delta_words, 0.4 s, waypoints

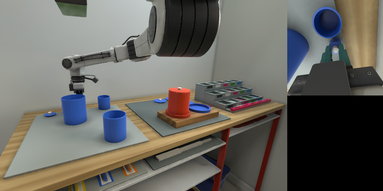R -344 265 781, 0 100 0, -36 0 93, 22. Base. Camera 316, 0 26 96, 100 -2 0

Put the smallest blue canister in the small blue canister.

R up 4 away 1 tipaway 0 close 22 B500500500
